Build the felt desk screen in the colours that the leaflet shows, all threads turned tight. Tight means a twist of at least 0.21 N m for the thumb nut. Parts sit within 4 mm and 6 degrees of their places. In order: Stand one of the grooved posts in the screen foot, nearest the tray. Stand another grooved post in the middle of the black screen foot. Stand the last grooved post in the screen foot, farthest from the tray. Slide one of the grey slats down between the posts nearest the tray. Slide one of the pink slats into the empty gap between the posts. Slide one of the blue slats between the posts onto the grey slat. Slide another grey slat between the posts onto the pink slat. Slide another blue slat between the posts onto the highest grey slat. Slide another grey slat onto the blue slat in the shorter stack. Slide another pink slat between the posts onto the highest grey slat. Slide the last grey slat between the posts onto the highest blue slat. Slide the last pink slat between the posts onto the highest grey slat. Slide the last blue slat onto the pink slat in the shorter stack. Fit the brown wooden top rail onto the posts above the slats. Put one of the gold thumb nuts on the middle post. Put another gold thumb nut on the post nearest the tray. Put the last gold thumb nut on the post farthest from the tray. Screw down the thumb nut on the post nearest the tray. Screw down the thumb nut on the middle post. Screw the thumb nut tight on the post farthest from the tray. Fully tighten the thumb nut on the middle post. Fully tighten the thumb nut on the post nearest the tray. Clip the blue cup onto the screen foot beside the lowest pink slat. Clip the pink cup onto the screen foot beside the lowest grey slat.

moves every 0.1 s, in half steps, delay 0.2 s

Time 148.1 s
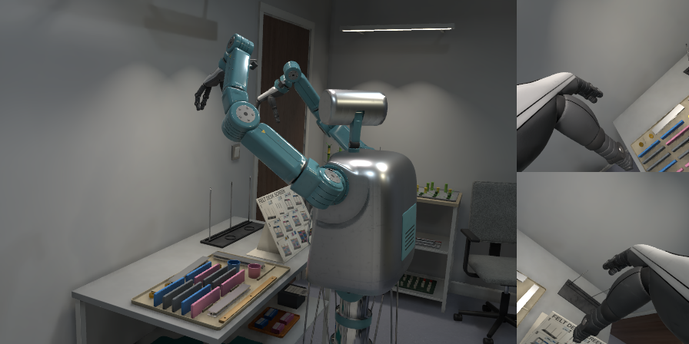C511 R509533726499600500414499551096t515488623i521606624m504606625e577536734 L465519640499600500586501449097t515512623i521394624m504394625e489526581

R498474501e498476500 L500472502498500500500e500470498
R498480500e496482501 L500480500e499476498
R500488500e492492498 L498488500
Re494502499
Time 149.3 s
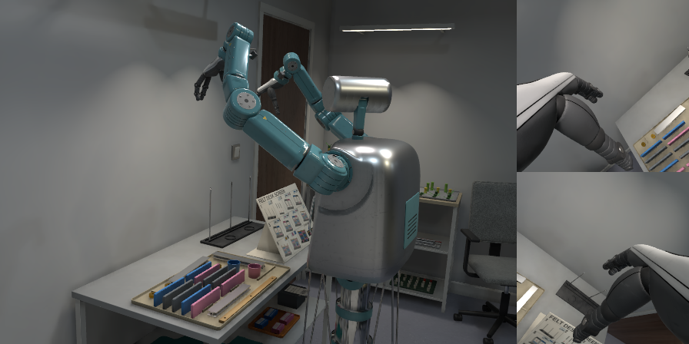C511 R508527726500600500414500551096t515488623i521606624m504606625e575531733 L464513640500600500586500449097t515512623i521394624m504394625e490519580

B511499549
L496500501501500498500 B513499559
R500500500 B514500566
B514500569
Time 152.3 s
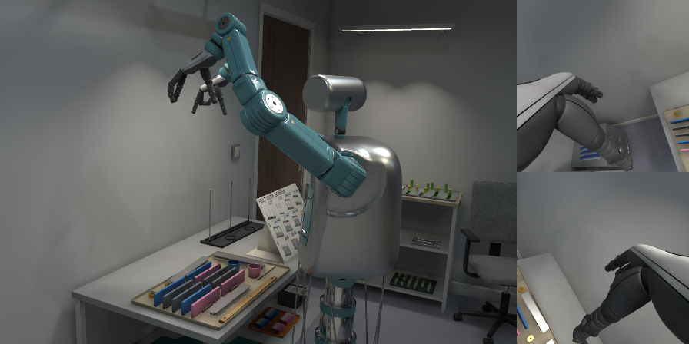C511 R455527683500600500400500507072t515488623i515605624m506544574e512531719 L455513586500600500600500493097t515512623i521394624m504394625e505519545

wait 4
R500514503t500502501i500492502e505504512
R499532504500502500500t500507502i500487502e512508526
R498558509500506500500t500512501i500484501e520514541
R497580513500506500500t500512501i500488500e525522551
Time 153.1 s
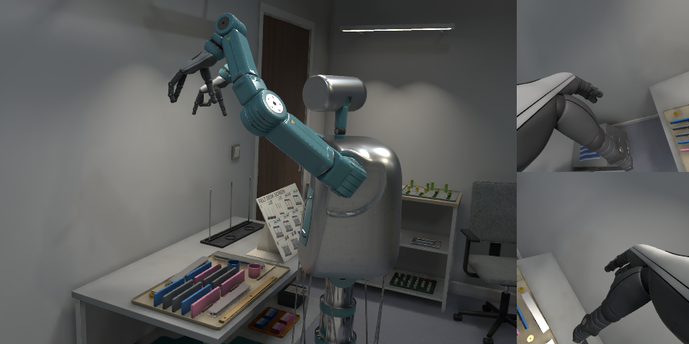C511 R455532683499600501400499508063t515491624i515596626m506544574e513532722 L455513586500600500600500493097t515512623i521394624m504394625e505519545

R497598516501508498500t500510500i500490500e520538550
R498608517501508498500i500488500e513550543
R495612517501508498500i499495500e510556538
R495612517500508500500t500502498i500496500
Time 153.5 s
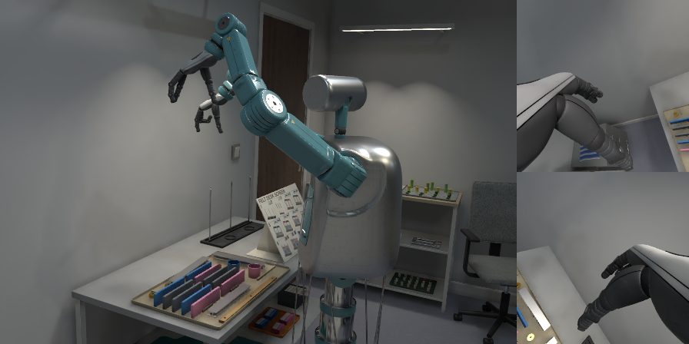C511 R455550686500600502401500513045t515504626i515583626m506544574e517539732 L455513586500600500600500493097t515512623i521394624m504394625e505519545

R497610516500508500500t500507499i500497500
R497610516501508498500t500510500i500497500
R497610516501508498500t500502500i500499500
R495612517500508500500t501507500i501491499m500500499
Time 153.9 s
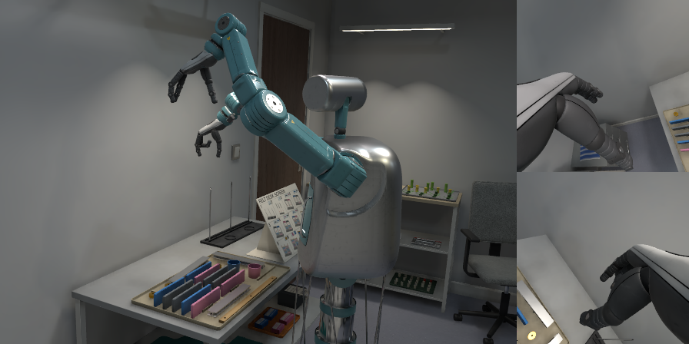C511 R454577690501600502402500520035t515511624i515578626m506544574e519552739 L455513586500600500600500493097t515512623i521394624m504394625e505519545

R497610519500508500500t500501500i500499500m500499500
R498610517501508498500t500504500
R497610516501508498500t499503500m500500501
R497612516502510501500t500503500
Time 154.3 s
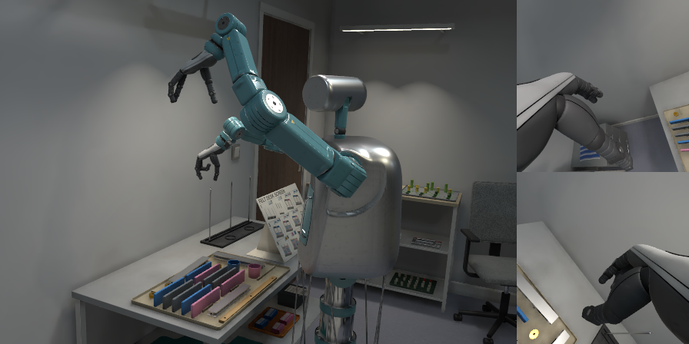C511 R453600694501600503403501525031t515514625i515576626m506543574e522563742 L455513586500600500600500493097t515512623i521394624m504394625e505519545

R495610517502510501500i500501500
R495610517500508500500e509538502
R497610516501508498500
R497610516503508500500
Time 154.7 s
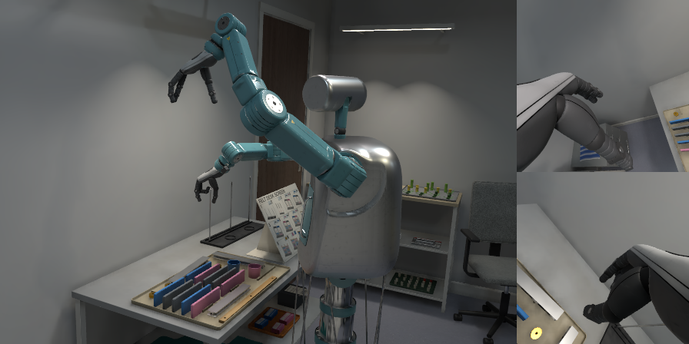C511 R452621697501600503405500531029t515516625i515577626m506543575e524573743 L455513586500600500600500493097t515512623i521394624m504394625e505519545

R497612516502508501500
R497612519500508500500
R497610516500508500500
R497608516502508501500e497542479
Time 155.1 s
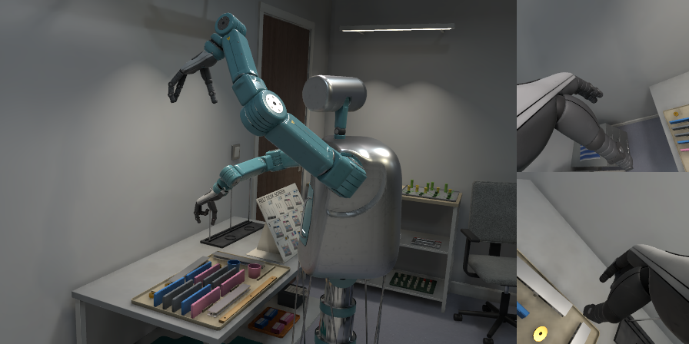C511 R452645701502600504407501537029t515516625i515577626m506544575e525583741 L455513586500600500600500493097t515512623i521394624m504394625e505519545

R498602514502508501500e494538476
R497590513502508501500
R498568509
R499542504
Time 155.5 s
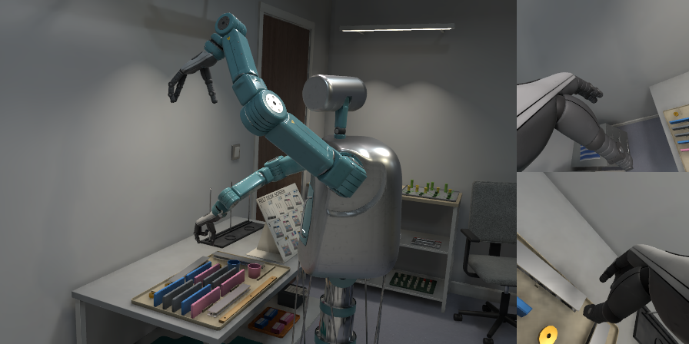C511 R451667704503600505409500542029t515516625i515577626m506544575e524591736 L455513586500600500600500493097t515512623i521394624m504394625e505519545

R499520502
R501506498
hold
hold
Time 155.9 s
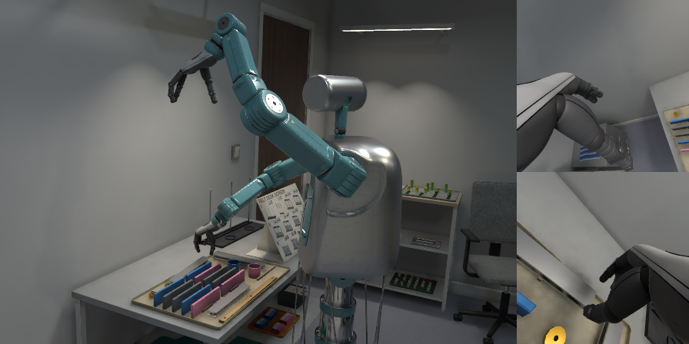C511 R451673704502600505410500543029t515516625i515577626m506544575e524594734 L455513586500600500600500493097t515512623i521394624m504394625e505519545

R500510500
R500520500
R500528497
R500528500
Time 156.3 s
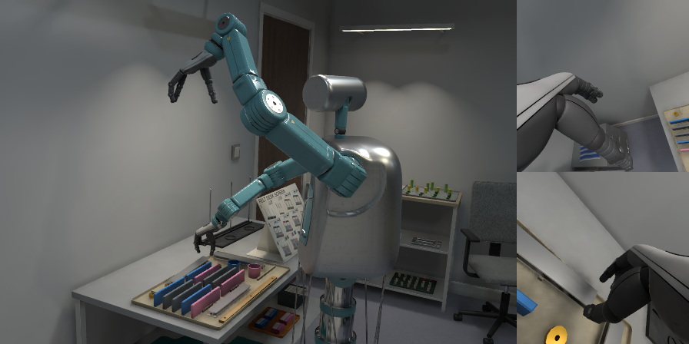C511 R451675704502600505410500543029t515516625i515577626m506544575e524595734 L455513586500600500600500493097t515512623i521394624m504394625e505519545

R500526500
R500520500
R500512500
hold
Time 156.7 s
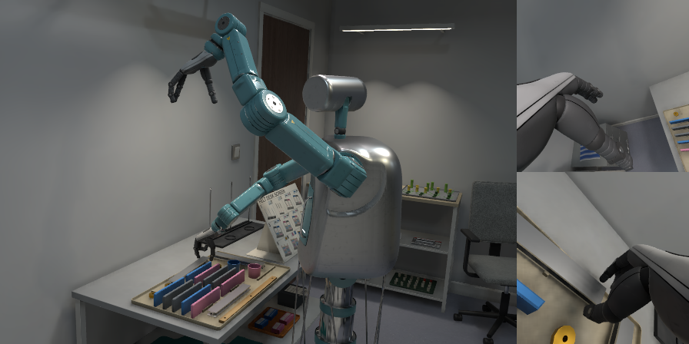C511 R451680704502600505410500543029t515516625i515577626m506544575e524598731 L455513586500600500600500493097t515512623i521394624m504394625e505519545

hold
R501500498
Rt500503500i500497500
Rt500505500i500495500
Rt500505500i500495500
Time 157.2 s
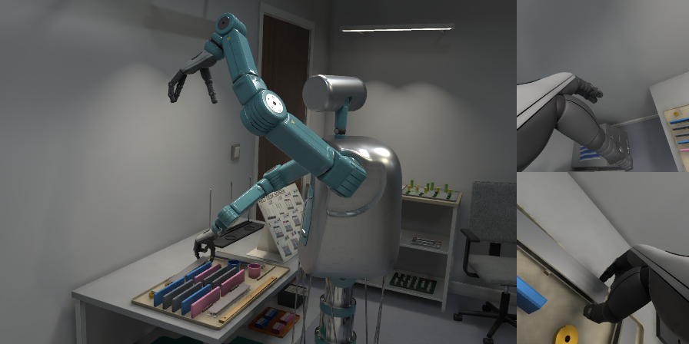C511 R451681704502600505410500543029t515516625i515577626m506544575e524599731 L455513586500600500600500493097t515512623i521394624m504394625e505519545

Rt500505500i500495500
Rt500504500i500494500
Rt500504500i500494500
Rt500505500i500494500
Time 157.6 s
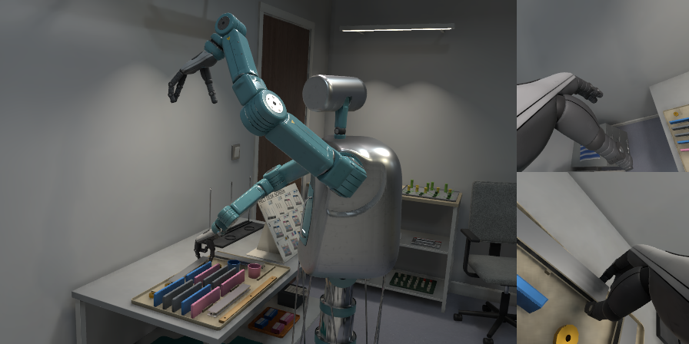C511 R451681704502600505410500543021t515522625i515572626m506544575e524599731 L455513586500600500600500493097t515512623i521394624m504394625e505519545

Rt500505500i500494500
Rt500502499i500497499m500500499
Rt500504498i500495498m500500497
R500498500
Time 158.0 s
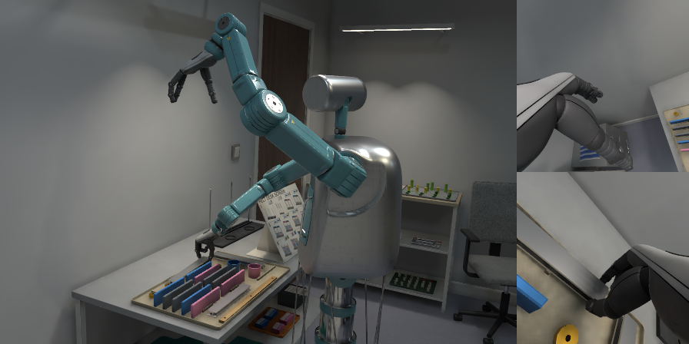C511 R451681704502600505410500543016t515524625i515567626m506544574e524599731 L455513586500600500600500493097t515512623i521394624m504394625e505519545

R498486499t500507499i500493499m500500497
R497472495m500500497
R495462493e492478509
R495456490m500500497
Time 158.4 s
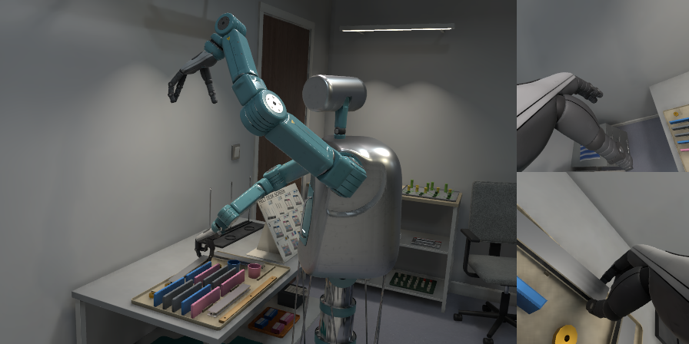C511 R451677703502600505410500543015t515524624i515566626m506544570e524597732 L455513586500600500600500493097t515512623i521394624m504394625e505519545

R494452489
R493450486498500499500
R492440479
R485430471497500500500
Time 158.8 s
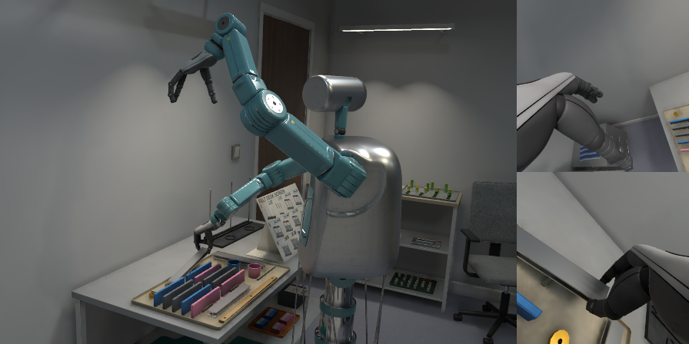C511 R450667701502600505410500543015t515524624i515566626m506544568e522593734 L455513586500600500600500493097t515512623i521394624m504394625e505519545

R482424463
R480426456497500500500e474472488
R477430450496500502500e469470481
R474436445496500502500
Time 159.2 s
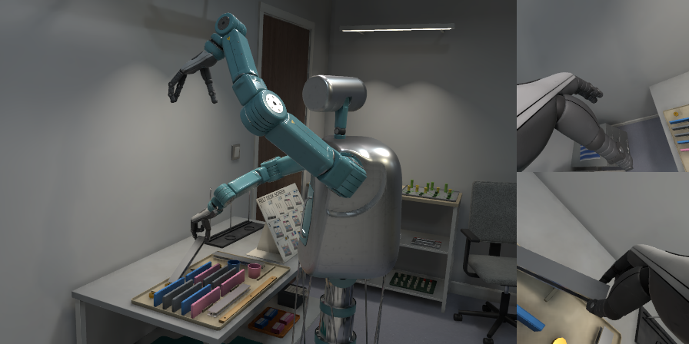C511 R446651692502600503410500543015t515525624i515566626m506544568e519588733 L455513586500600500600500493097t515512623i521394624m504394625e505519545

R472440441496500502500
R470446437495500503500
R469452433495500503500
R467458431495500503500
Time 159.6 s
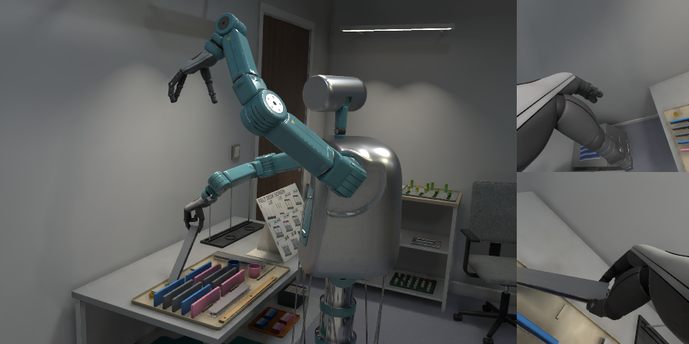C511 R440640681500600500410500543014t515525624i515565626m506544568e512584726 L455513586500600500600500493097t515512623i521394624m504394625e505519545

R466466427492500503500t501505499i501496499
R464472426492500503500
R464480426492500503500e470490437
R467488428493500505500e475490438
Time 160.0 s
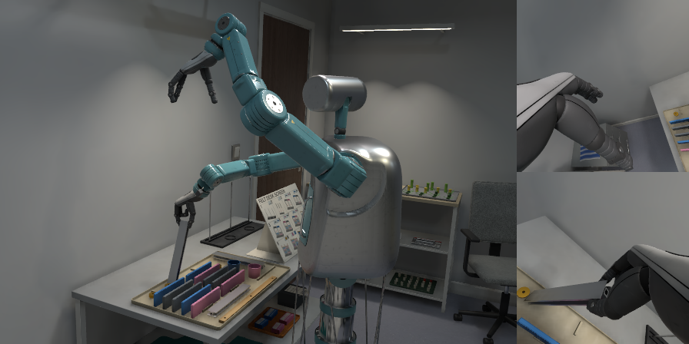C511 R433632666498600495410501543014t515526624i515565626m506544568e504582714 L455513586500600500600500494097t515512623i521394624m504394625e505519545

R474492442493500505500
R483496461495500503500
R490498484
R497498495
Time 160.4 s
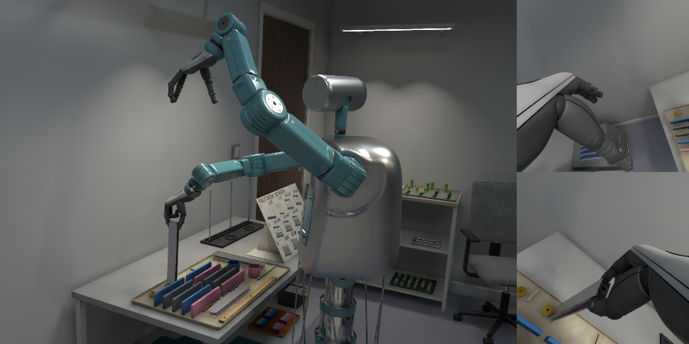C511 R427630653496599490410501543013t515526624i515565625m506544568e501581703 L455513586500600500600500493097t515512623i521394624m504394625e505519545

hold
hold
Rt500505499i500494498
Rt501512497i502488496
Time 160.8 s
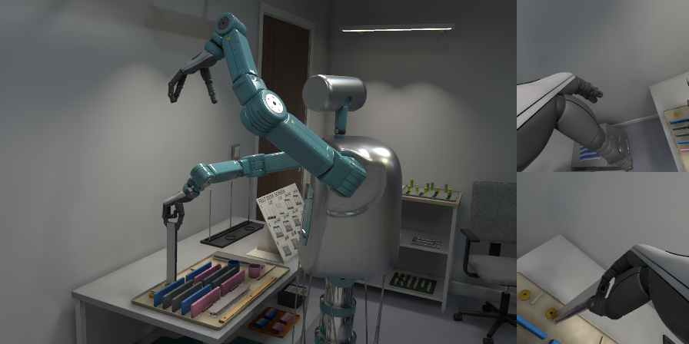C511 R427630652495599490410500543013t515527624i515565625m506544568e500581702 L455513586500600500600500493097t515512623i521394624m504394625e505519545

R500488500t502521494i503480493m500500499
R500474500t503528490i505474489m500501498
R500452500t503528489i505474488m500500497
R500434500t503526490i505475489m500500497
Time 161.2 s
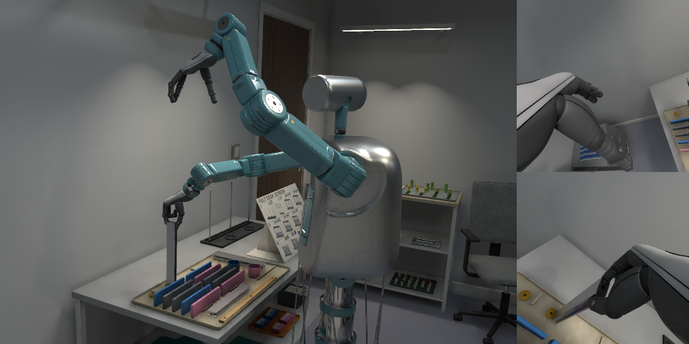C511 R427628652495599490410500543005t515532623i516559624m506544567e500580703 L455513586500600500600500493097t515512623i521394624m504394625e505519545

R500416500m500501497
R500408500t503525490e493450502
R500412500t503526489i505474488
R500424500
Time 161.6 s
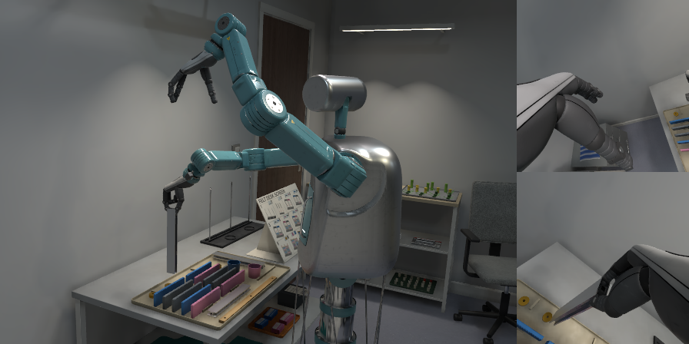C511 R427609653495599490410500543004t515533623i516559624m506545563e499572703 L455513586500600500600500493097t515512623i521394624m504394625e505519545

R500446500
R500466500
R500484500t503527489i505473487
R500494500
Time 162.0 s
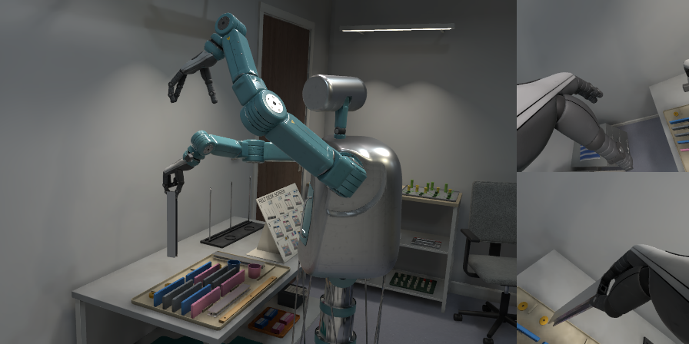C511 R427600653495599490410500543003t515533623i516559624m506545563e498566702 L455513586500600500600500493097t515512623i521394624m504394625e505519545

hold
hold
B500500505
B501500519
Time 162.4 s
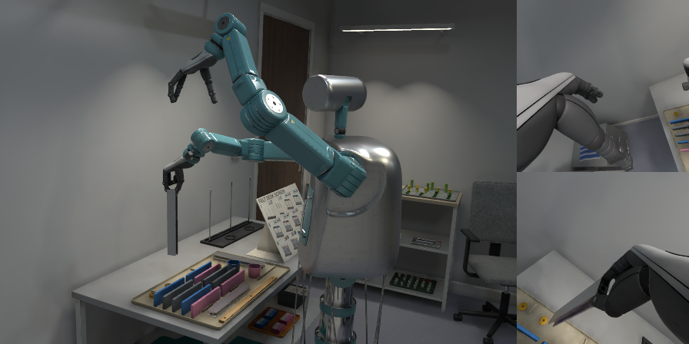C511 R427599652495599490410500543003t515534623i516559624m506545563e498566702 L455513586500600500600500494097t515512623i521394624m504394625e505519545

R501498499 B501500537
B502499550
B502499555
B502500552
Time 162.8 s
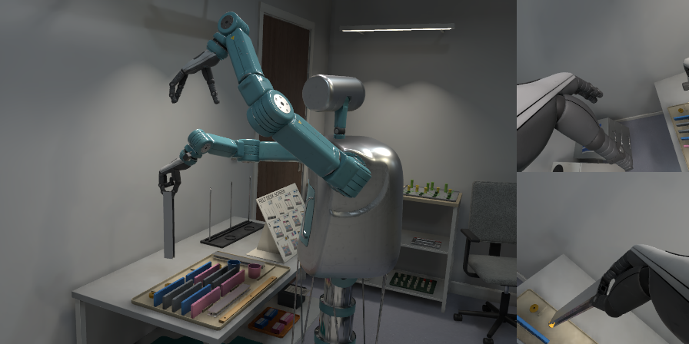C511 R424599638497599489406500534003t515534623i516559624m506545563e490566694 L459513574500600500600500503097t515512623i521394624m504394625e513519538

B502500540
B501500521
hold
hold
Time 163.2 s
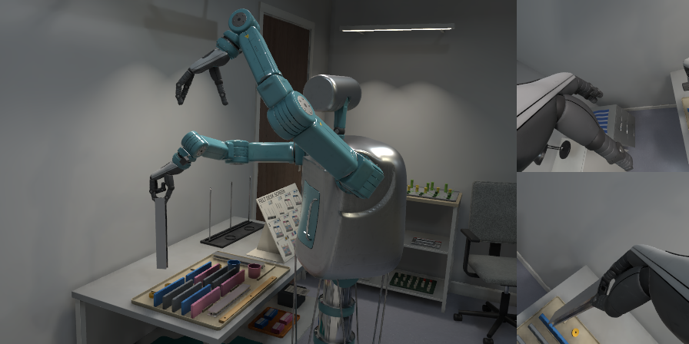C511 R423599618498599489402500522003t515534623i516559624m506545563e482565683 L465513560500600500599500516097t515512623i521394624m504394625e523519531

Rt504526490i505472487
hold
hold
hold
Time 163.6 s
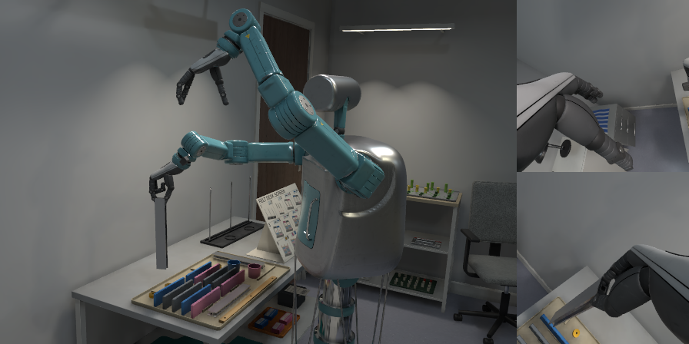C511 R423599619498599489402500522003t515534623i516559625m506545563e482566684 L465513561500600500599500515097t515512623i521394624m504394625e523519531

hold
R502494513500504500500
R505490531500510500500
R509484556500520500500
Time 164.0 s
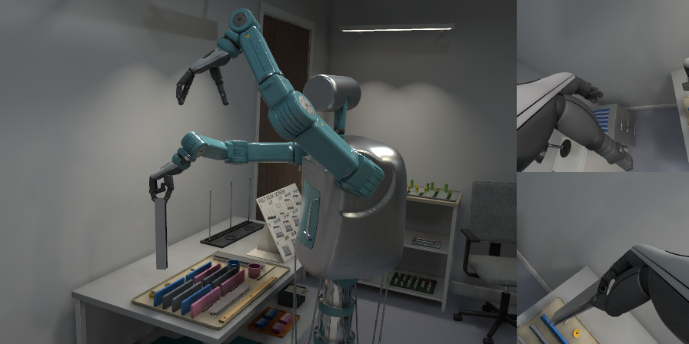C511 R423599620498599489403500523003t515533623i516559625m506545563e482566684 L465513561500600500599500515097t515512623i521394624m504394625e523519531

R513478575500526500500
R516474593502532499500
R519472600500534497500
R519470605500536497500e514480567
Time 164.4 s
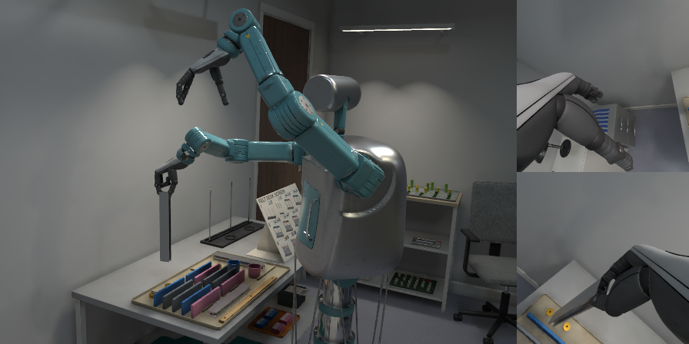C511 R426595635495599490408500540003t515533623i516559625m506545563e483565694 L465513561500600500599500515097t515512623i521394624m504394625e523519531

R518470606502538499500e518462569
R518468606502538499500e524450570
R518470606500536497500e528444566
R518470606500536497500t505527489i505472486e533442562 Le499498498
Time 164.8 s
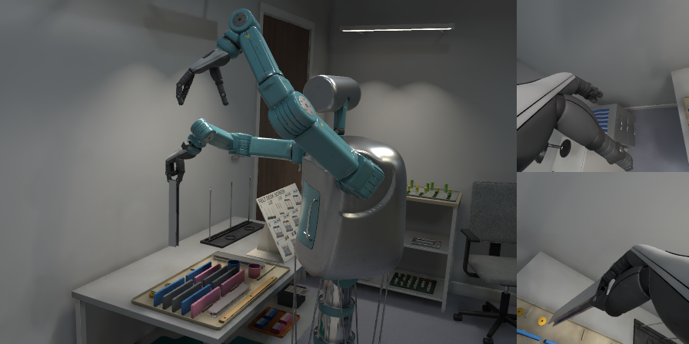C511 R429589658493599491422500563003t515533623i516559625m506545563e486558708 L465513561500600500599500515097t515512623i521394624m504394625e523519532

R518470606502536499500e538444559
R518470603502536499500e539446551
R517468604502536499500e540450545
R518470606500538497500e542454541
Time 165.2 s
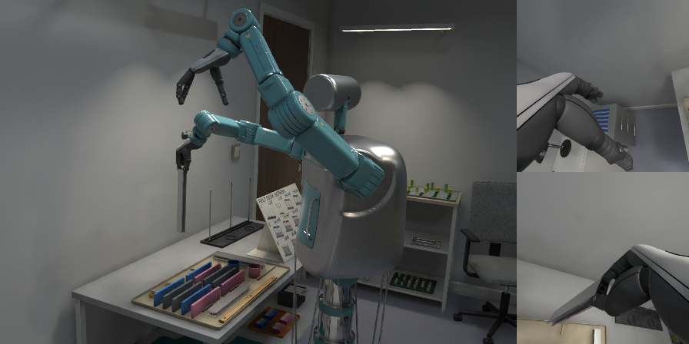C511 R433582680492599493442501581003t516533624i516559625m506545563e494547721 L465513561500600500599500515097t515512623i521394624m504394625e523519531

R518468606500538497500e544454537
R518470603502536499500e544458533
R517470604502536499500e540466528
R517470604502536499500e536478526
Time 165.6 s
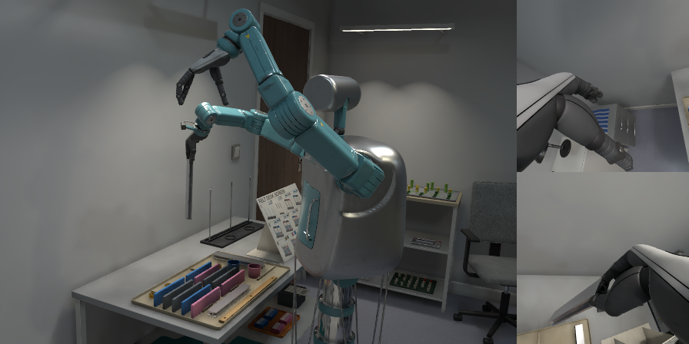C511 R437576706492600496469501595003t516533624i516559625m506545563e504537730 L465513561500600500599500515097t515512623i521394624m504394625e523519531

R517470604502536499500e529490523
R517470604500536500500
R517470604502536499500
R518470603502536499500
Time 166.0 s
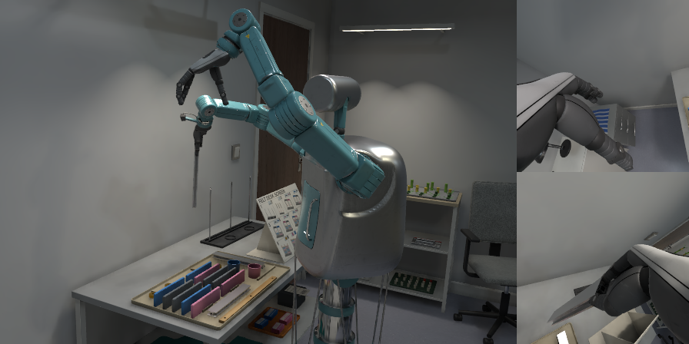C511 R441570728492600498495502600003t516533624i516559625m506545563e510535735 L465513561500600500599500515097t515512623i521394624m504394625e523519531

R518470603502538499500
R517470604503538500500e508490501
R517470604503536500500e502482493
R515468603503536500500
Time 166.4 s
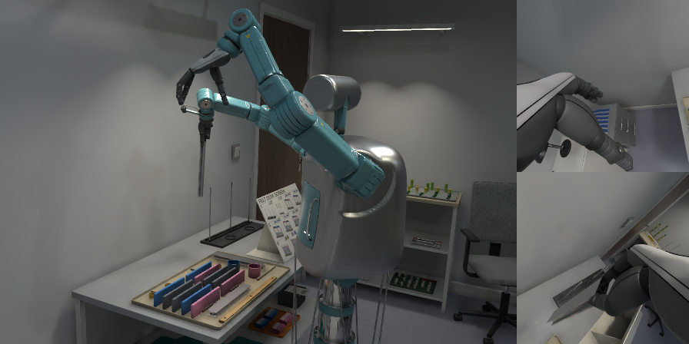C511 R444564748492600500520501598003t516533624i516559625m506545563e512535737 L465513561500600500599500515097t515512623i521394624m504394625e523519531

R516470600502534499500
R512476588502530499500
R509484570502524499500
R506500542503514500500
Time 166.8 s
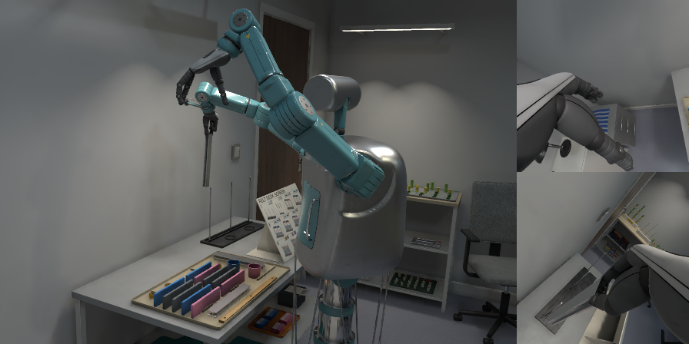C511 R448558771493600502546501589003t516533624i516559625m506545563e509532732 L465513561500600500599500515097t515512623i521394624m504394625e523519531

R503514518503506500500
R499514506
R498506501
hold
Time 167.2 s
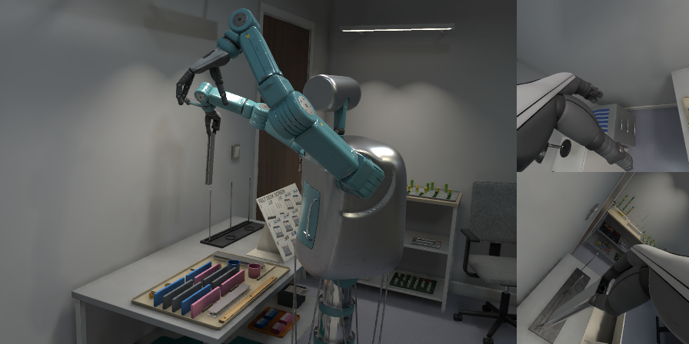C511 R449560775493600503550500587003t516533624i516559625m506545563e506534730 L465513561500600500599500515097t515512623i521394624m504394625e523519531

hold
R499498498503502498500
R498500497504504495500
R498502494504504492500
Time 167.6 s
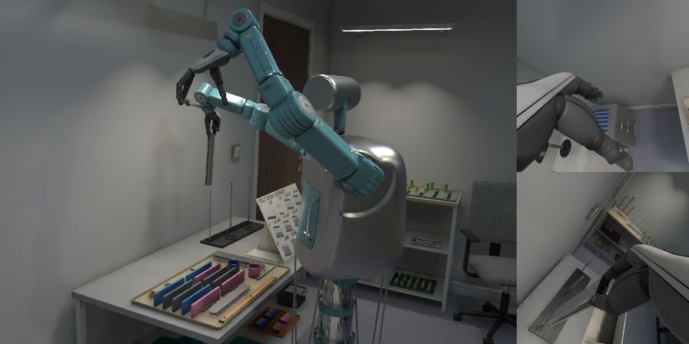C511 R449560775494600504550499587003t516533624i516559625m506545563e506534730 L465513561500600500599500515097t515512623i521394624m504394625e523519531

R498502494504502492500
R499500498502502496500
hold
hold
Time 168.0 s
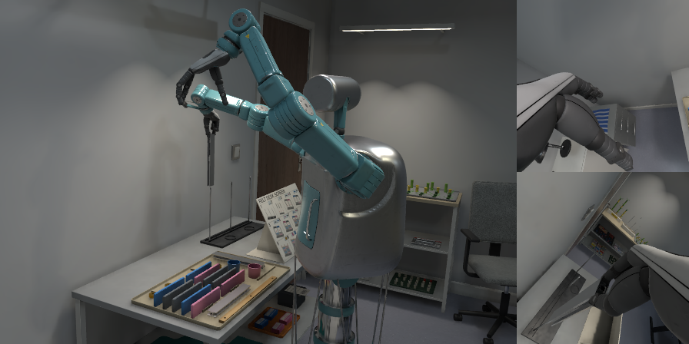C511 R448561774499600507552495585003t516533624i516559625m506545563e502534727 L465513561500600500599500515097t515512623i521394624m504394625e523519531

R502498499
hold
hold
R500504500
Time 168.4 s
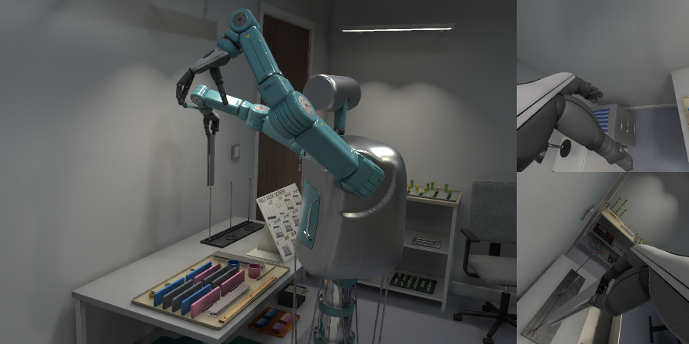C511 R449561774499600507552495585003t516533624i516559625m506545563e503534727 L465513561500600500599500515097t515512623i521394624m504394625e523519531

R502510499
R502514499
R500512500
R500512500
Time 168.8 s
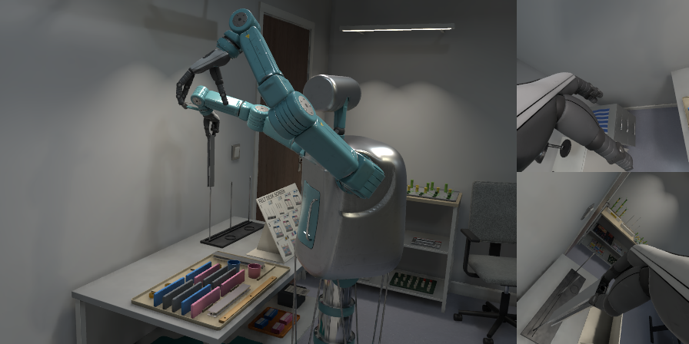C511 R449563774499600507552495585003t516533624i516559625m506545563e504535728 L465513561500600500599500515097t515512623i521394624m504394625e523519531

R500512497
R502512499
R501510502
R500506500
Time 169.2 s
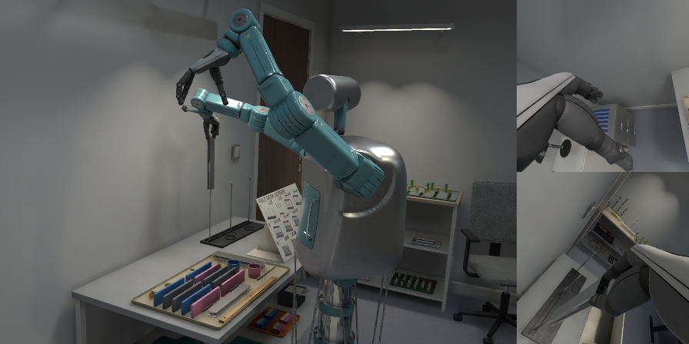C511 R449566774499600507552495585003t516533624i516559625m506545563e505536730 L465513561500600500599500515097t515512623i521394624m504394625e523519531

hold
hold
hold
R501510502
R502526503
